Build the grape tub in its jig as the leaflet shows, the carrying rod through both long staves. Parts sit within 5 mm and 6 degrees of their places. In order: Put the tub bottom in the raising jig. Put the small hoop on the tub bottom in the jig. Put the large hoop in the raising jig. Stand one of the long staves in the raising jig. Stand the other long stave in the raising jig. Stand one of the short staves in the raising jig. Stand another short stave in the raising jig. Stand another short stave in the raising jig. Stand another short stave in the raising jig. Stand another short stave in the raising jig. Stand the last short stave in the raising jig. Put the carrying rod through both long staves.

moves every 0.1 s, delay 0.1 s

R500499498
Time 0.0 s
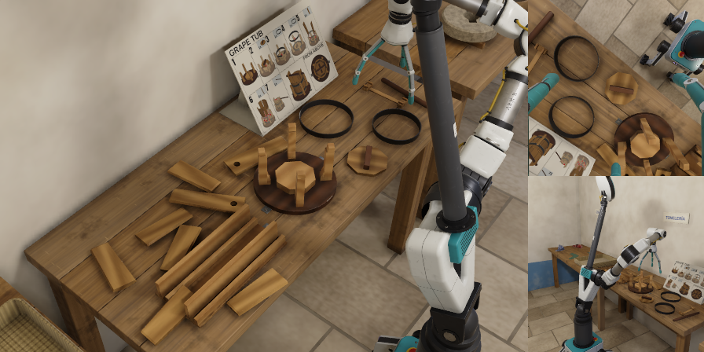C544 R587785633500600500448500414175t500404700i583548700m417548700e670735607

R496499495t500506500i495497500m505497500
R489499491t500512500i490494500m510494500
R486498490t500512500i490494500m510494500
Rt500511500i491495500m509495500
Rt500511500i490495500m510495500
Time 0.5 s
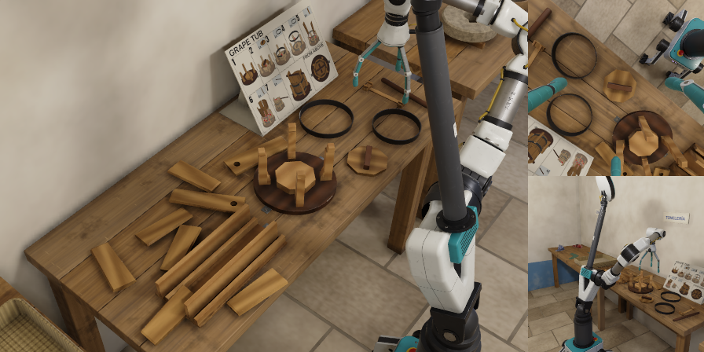C544 R584785631500600500448500414150t500419700i571541700m429541700e668733606

Rt500511500i491495500m509495500
Rt500511500i491495500m509495500
R500499498t500511500i491494500m509494500
Rt500511500i491494500m509494500
Rt500511500i490494500m510494500
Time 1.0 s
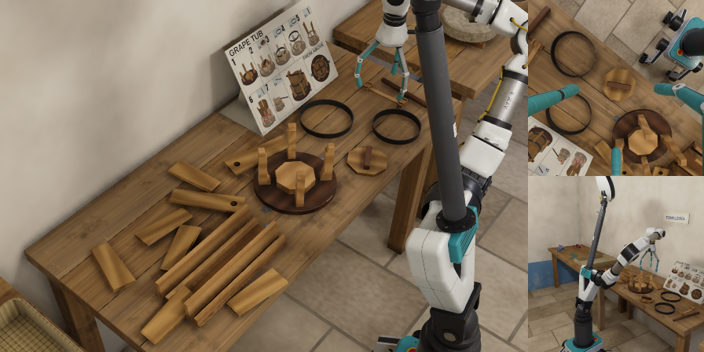C544 R584785630500600500448500414113t500438700i555531700m445532700e668733606

R501498497t500511500i490495500m510495500
Rt500511500i490495500m510495500
Rt500512500i490494500m510494500
Rt500512500i490494500m510494500
R500498498t500512500i490494500m510494500
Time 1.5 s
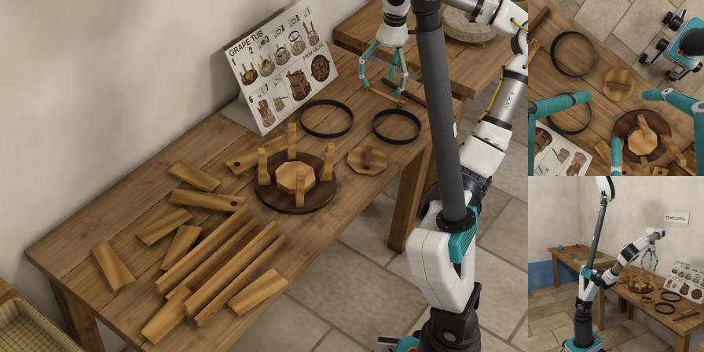C544 R584785630500600500448500414071t500460700i537521700m463522700e668733606

Rt500511500i489494500m511494500
Rt500506500i495497500m505497500
Rt500503500i495497500m505497500
Rt500504499i495497499m505497499 B500499499
Rt500501500i498499500m502499500 B502491493
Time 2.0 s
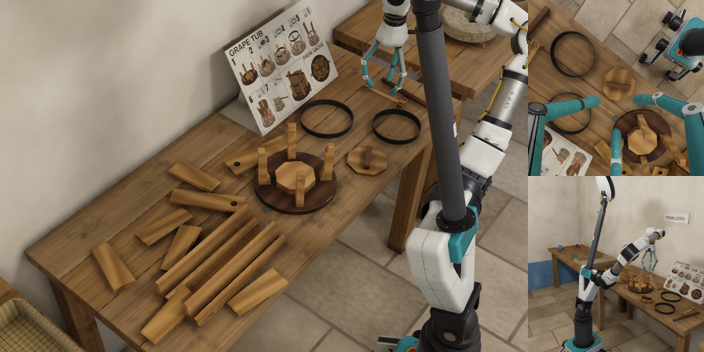C544 R584785630500600500448500414050t500469700i527516700m473516700e668733606

Rt500499500 B505477482
B508462471
B510452464
B511449462
B509456465
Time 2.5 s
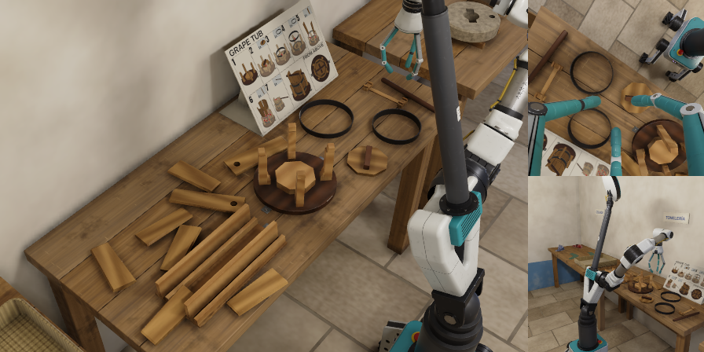C544 R605785653500600500439500420050t500468700i527516700m473516700e687734621

B507469474
B504485486
hold
hold
hold
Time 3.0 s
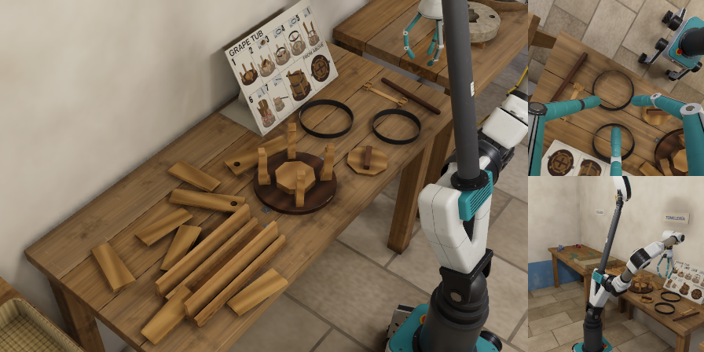C544 R615784662500600500436500424050t500468700i527516700m473516700e694732624

hold
hold
hold
hold
hold
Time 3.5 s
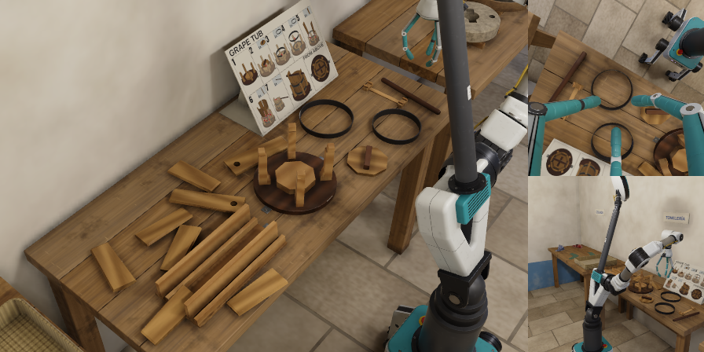C544 R616785662500600500436500424050t500468700i527516700m473516700e695733626

hold
R500499498
hold
hold
hold
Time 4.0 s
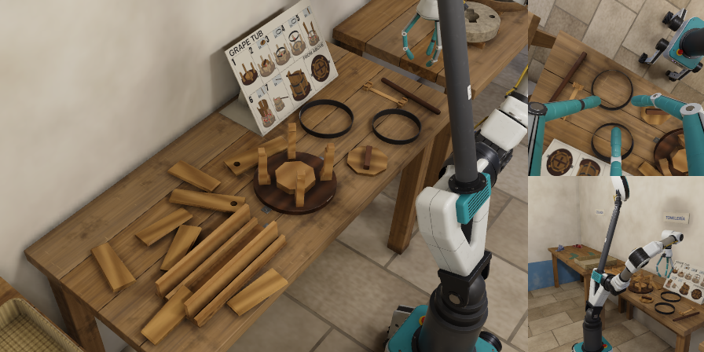C544 R616785662500600500436500423050t500468700i527516700m473516700e695733625

Re501498504
hold
R500499498e502493504
Re502492504
R499500499e502490504
Re502490504
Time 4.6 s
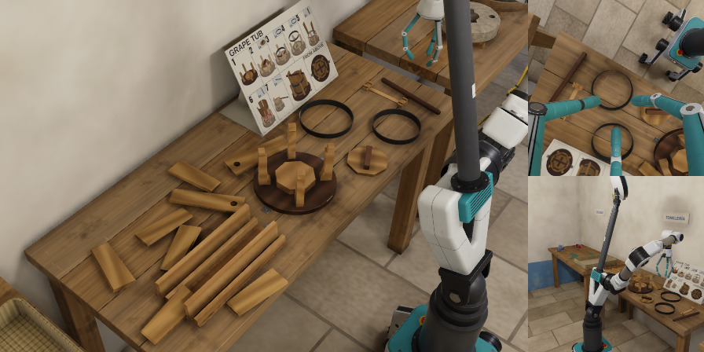C544 R616785662500600500436500423050t500468700i527516700m473516700e696730626

Re502490504
Re503489504
Re503487504
Re504485505
Re503484505
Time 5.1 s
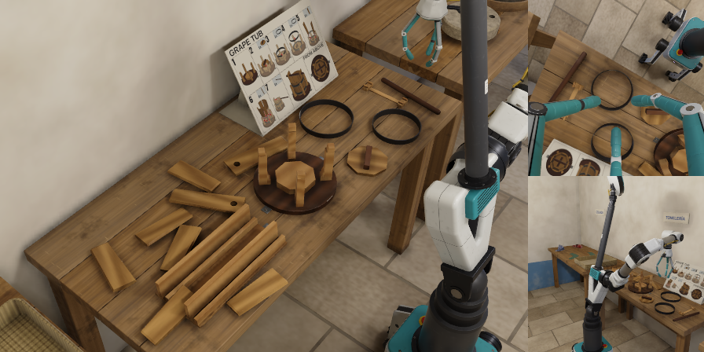C544 R616785662500600500436500423050t500468700i527516700m473516700e697724626

Re503483505
Re503483505
Re503482505
R500500498e503481506
Re503480506
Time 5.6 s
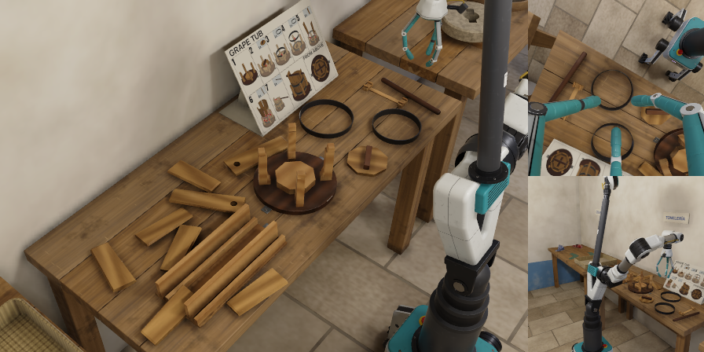C544 R616785662500600500436500423050t500468700i527516700m473516700e698716627

Re503479506
Re502479506
Re502479506
Re502480507
Re502480507
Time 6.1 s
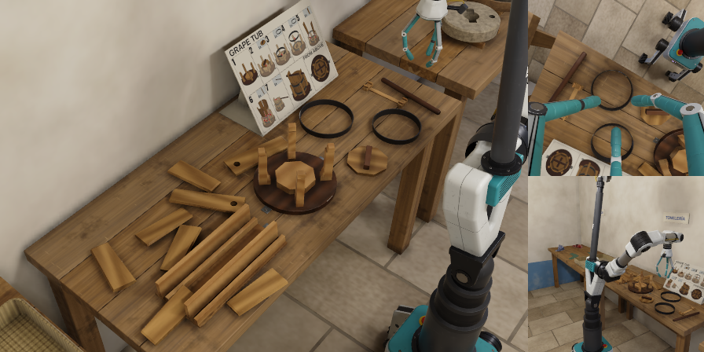C544 R616785662500600500436500423050t500468700i527516700m473516700e699707629

Re501480507
Re501480507
Re500480507
Re500480507
Re500481507
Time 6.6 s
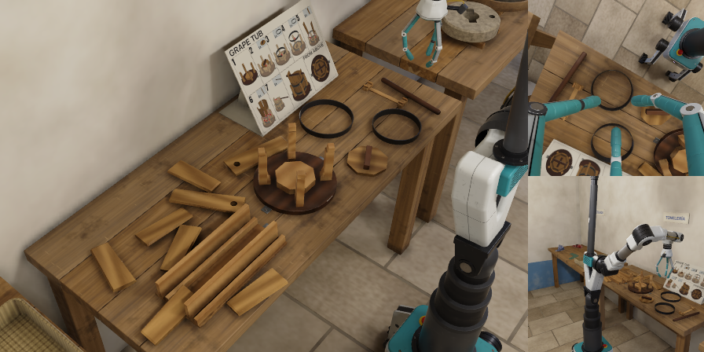C544 R616785662500600500436500423050t500468700i527516700m473516700e698697631

Re500482507
Re500483508
Re499482508
Re499482508
Re499482508
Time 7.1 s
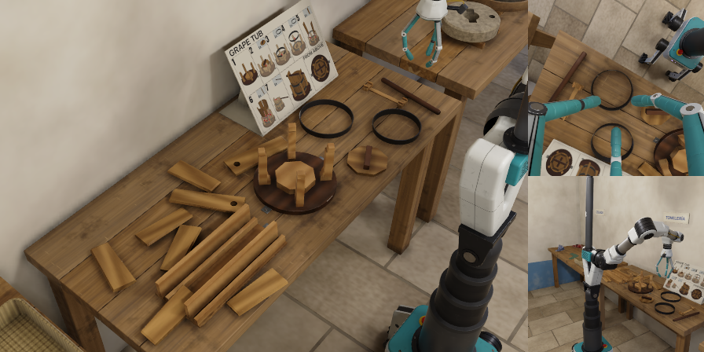C544 R616785662500600500436500423050t500468700i527516700m473516700e697689633

Re498482508
R500498498e498482508
Re498483509
Re498483509
Re497483509
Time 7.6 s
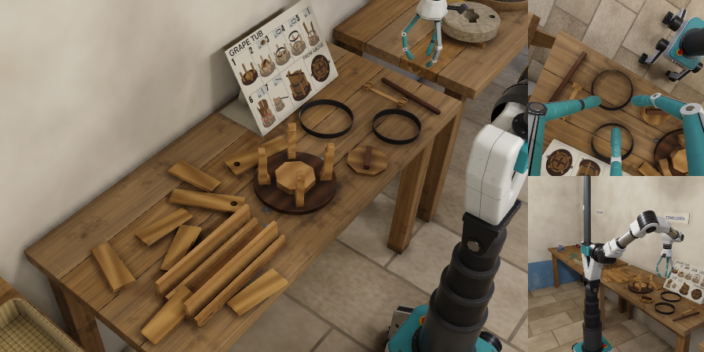C544 R616785662500600500436500423050t500468700i527516700m473516700e695680636

Re496483509
Re496483509
Re496483509
R500498499e496483509
Re496484510
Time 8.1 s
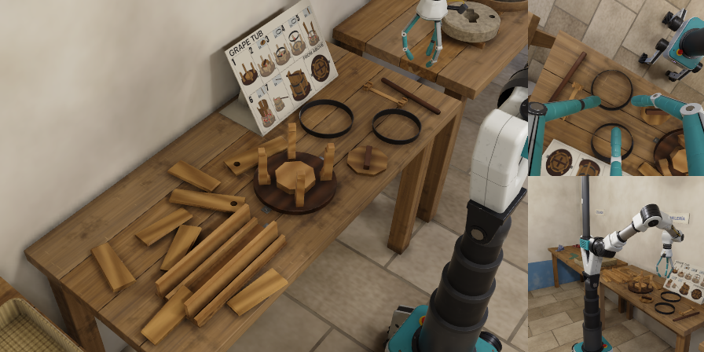C544 R616785662500600500436500423050t500468700i527516700m473516700e692672639

Re495484510
Re495484510
Re494484510
Re495486509
R500498498e496488508
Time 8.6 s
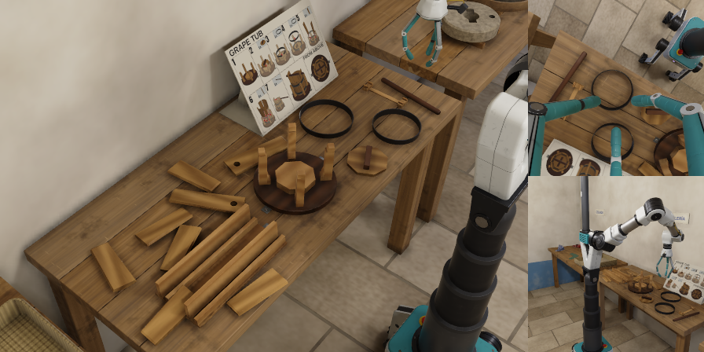C544 R616785662500600500436500423050t500468700i527516700m473516700e689665643

Re497490507
Re497492506
Re498493506
Re498494505
R500498498e499495505
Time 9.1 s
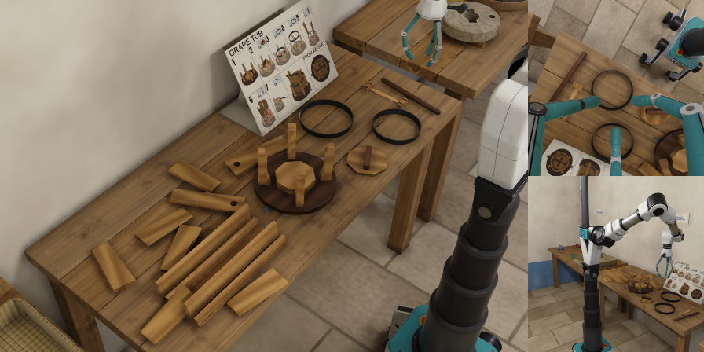C544 R616785662500600500436500423050t500468700i527516700m473516700e686660645

Re499496505
hold
Re500498504
hold
hold
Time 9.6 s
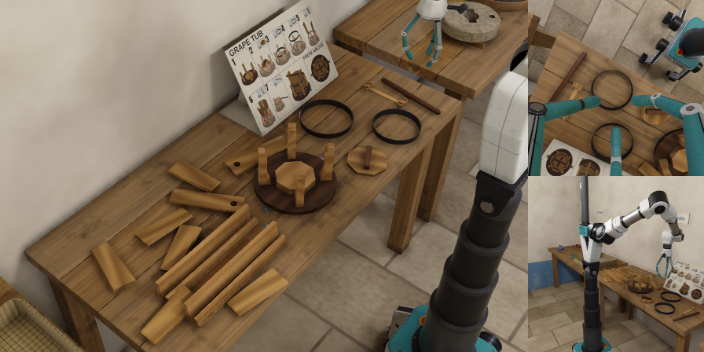C544 R616785662500600500436500423050t500468700i527516700m473516700e685658646

hold
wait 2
R502498499
R505498501
R509498505
R514498508501499501500
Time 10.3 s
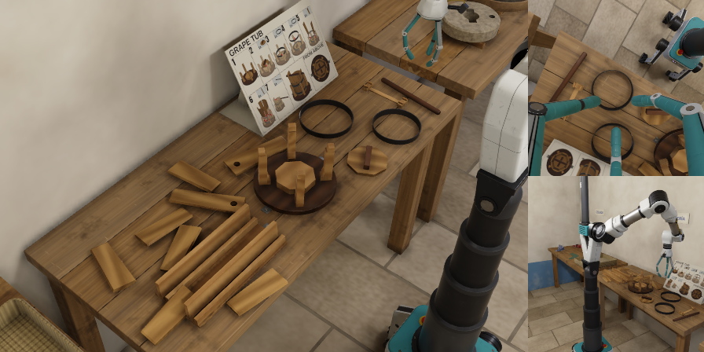C544 R617785663500600500436500424050t500468700i527516700m473516700e686658646

R519498511
R525500512501498501500
R529502513501497501500
R532505513501496502500
R534508512500496502500e542524496
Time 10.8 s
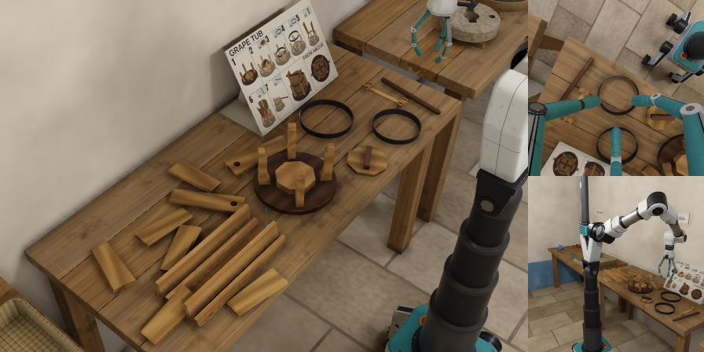C544 R625785668498600501438499422050t500468700i527516700m473516700e698661644

R535512509499495502500e543530496
R534518505498493502500e543536496
R531524500498491502500e541542496
R526529494497489503500e539548496
R519534489496487504500e534553497
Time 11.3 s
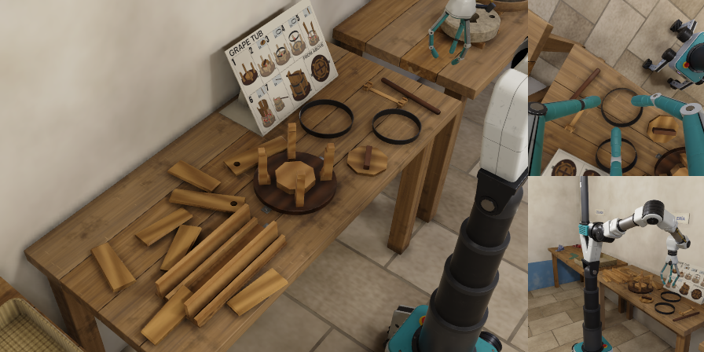C544 R640793671494600497446495416050t500468700i527516700m473516700e715675642

R512538483495484504500e529558498
R502542478495481504500e522563500
R492545472495479505500e514566502
R482546468495476506500e505566505
R472544464495473506500e495566507
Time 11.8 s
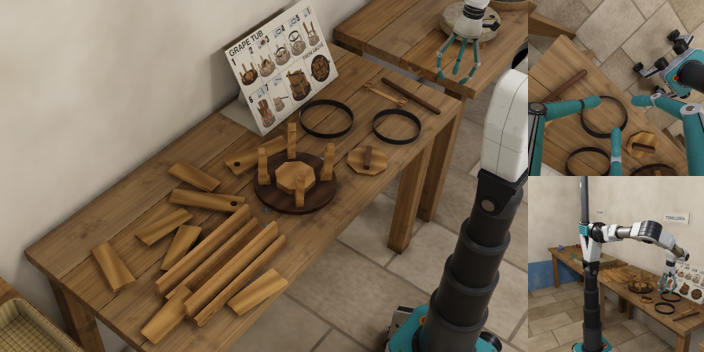C544 R641811662489599488471485406050t500468700i527516700m473516700e724700642

R463542461496470506500e484564510
R456538459497468506500e477560511
R450534458499466507500e467555513
R446529458500464507500e461549514
R445524459502463506500e454542515
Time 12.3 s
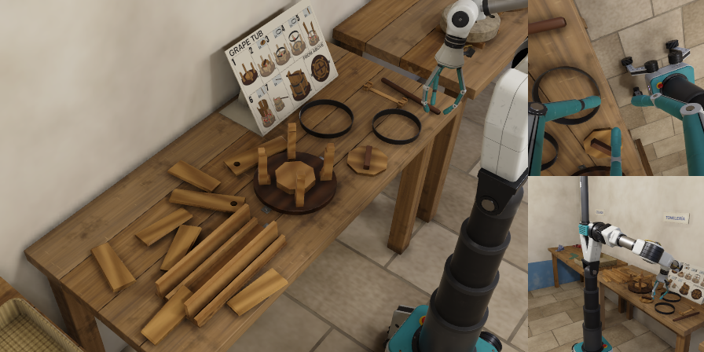C544 R623827646488597478517480403050t500468700i527516700m473516700e714725647

R444518461503462505500e449534516
R446514464505462505500e446528515
R448509468506463504500e444519515
R451506472508464504500e444512514
R455502476509465503500e445506512
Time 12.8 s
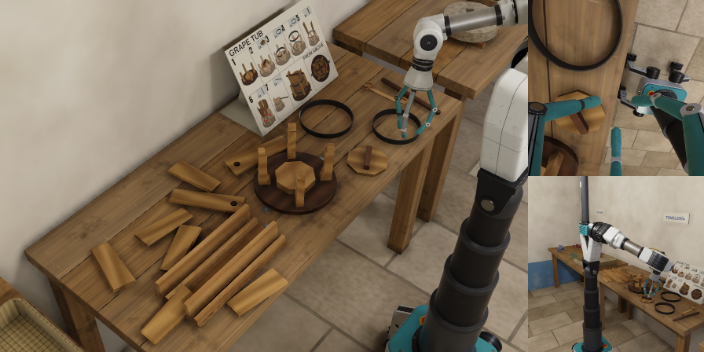C544 R604833633493597478560487422050t500468700i527516700m473516700e691736653

R459500480509467502500e448500511
R464497485510469501500e451497509
R468496489510472501500e455494507
R472495492510475500500e460491506
R476494494509478500500e465491504
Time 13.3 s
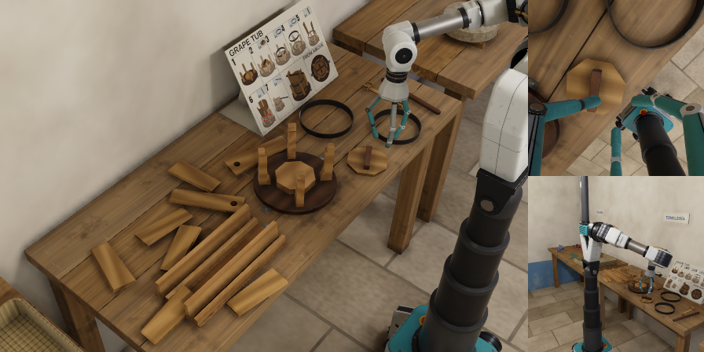C544 R588833627498599489589497455050t500468700i527516700m473516700e670736657

R480494496508481500500e471491503
R484495498507485500500e477492502
R488496499505488500500e483494501
R492496499504492500500e489495501
hold
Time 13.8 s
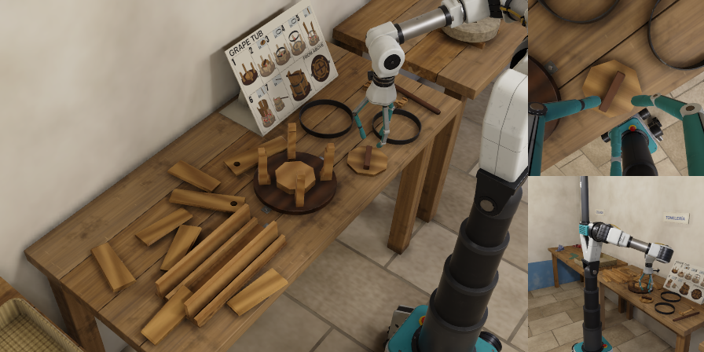C544 R581832627500600499598500478050t500468700i527516700m473516700e660733658

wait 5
R500499499
hold
hold
R501510499t500504500i497498500m503498500
R501520499t500504499i495497499m505497499
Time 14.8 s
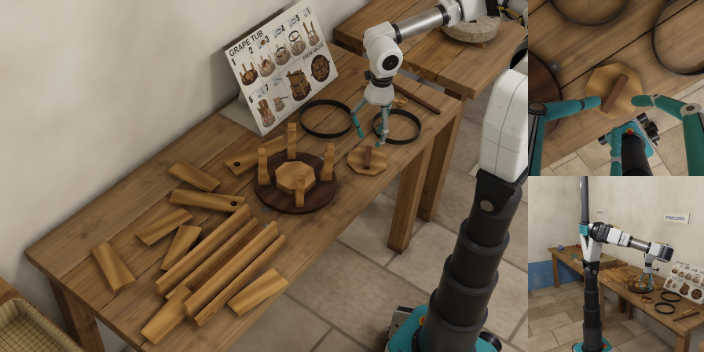C544 R580833627500600500598500479046t500471700i526515700m474515700e659733658

R501529498t500514497i482490495m518490495
R500529499t500502499i497498499m503498499
R501521499t500510498i489493497m511493497
R501511499t500495502i508504503m492504503
hold
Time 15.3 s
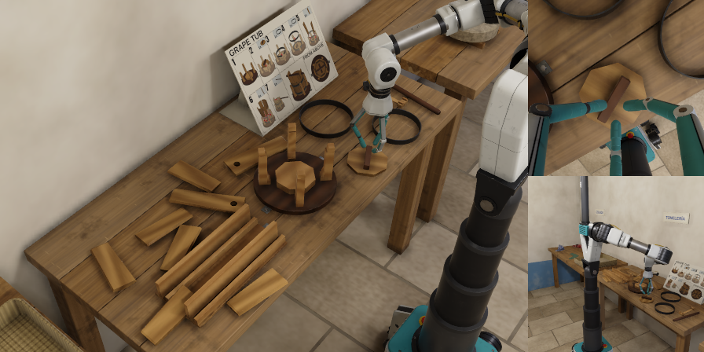C544 R581842628500600500598500479029t500477699i518510698m482510698e658737657

hold
R500499498
hold
R500501498
R500506498
R500512498
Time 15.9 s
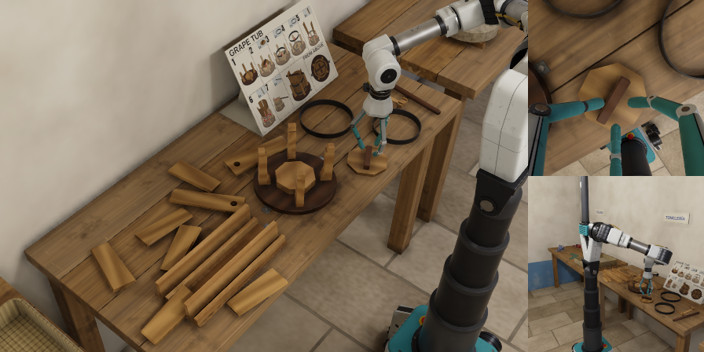C544 R581843627500600500598500479039t500474700i523513700m477513700e658738656

R500518498
R500520499
R500520499
R500517499
R500512499
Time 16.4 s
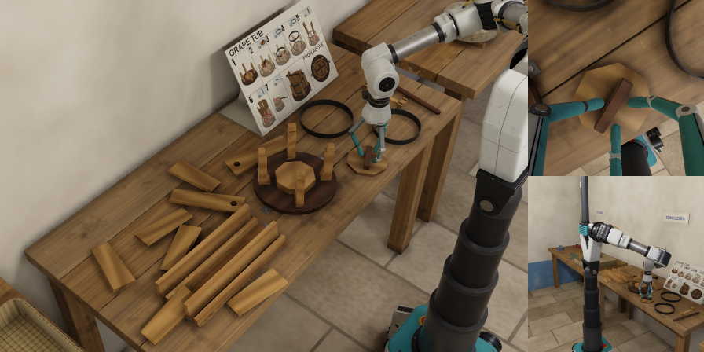C544 R580851627500600500598500479039t500474700i523513700m477513700e657741655

hold
R500502498
hold
Rt500503500i497499500m503499500
Rt500508500i492496500m508496500
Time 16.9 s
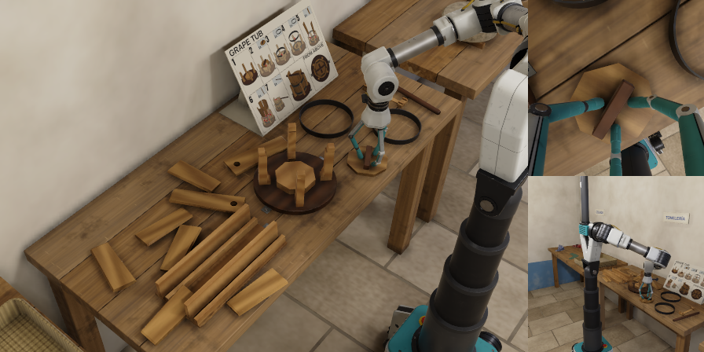C544 R580853627500600500598500479035t500476700i521512700m479512700e656742654

Rt500508500i493496500m507496500
Rt500508498i489494497m511494497
Rt500518493i478487490m522487490
Rt500528488i467480483m533480483
R500499499t500530487i473479485m527479485
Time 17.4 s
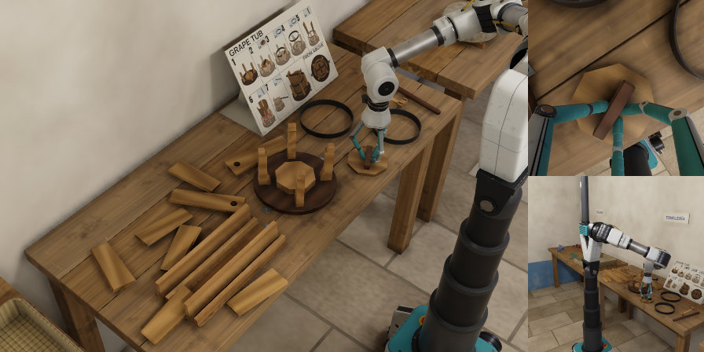C544 R580853627500600500598500479010t500483698i504508696m496508696e656742654

Rt500533486i478478487m522478487
Rt500532487i479477487m521477487
Rt500530488i480476487m520476487
Ri480475487m520475487
hold
Rt500531487i481475487m518475487
R500496498
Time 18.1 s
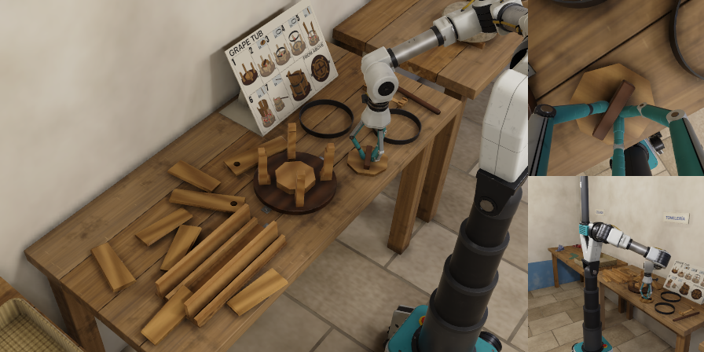C544 R580853627500600500598500479010t500482698i504507696m496507696e656742654

R500491498t500532487i483475488m517475488
R499480498500498499500
R497466498500495499500i484475488m516475488
R495450497500489500500e502474509
R492435496500483500500i485475489m514474489
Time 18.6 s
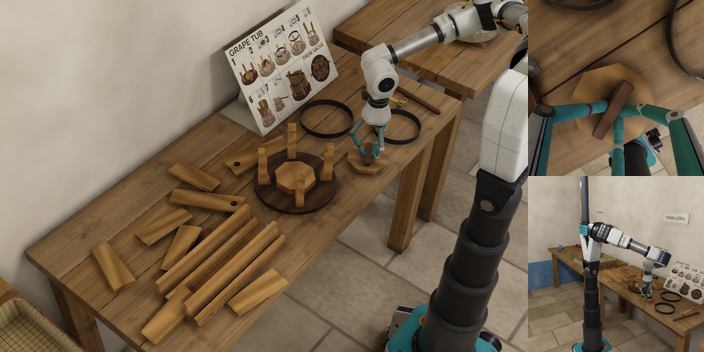C544 R580844627500600500599500484009t500482698i504506696m496506696e657738656

R489426494500477500500i486474489
R485423492500474500500
R477430489500472499500t500534486i488474489m513474489
R465443485500471499500m512474489
R451461480500471499500
